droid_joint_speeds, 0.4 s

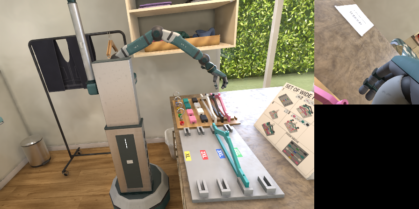R joints 96 56 72 14 -8, -7 -712 181, -8 0 -100, 0 -100 0, 22, tips 15 28 125, 21 65 125, 4 65 125. Torso joints 852. Base. Camera -1213 -324 603, 92 6 -39, 2 -99 -10

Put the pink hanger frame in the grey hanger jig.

[-0.02, 0.15, -0.04, -0.10, 0.02, 0.77, 0.000, 0.000, 0.000, 0.000, 0.000, 0.000, 0.000, 0.000, 0.000, 0.000, 0.000, 0.000, 0.000]
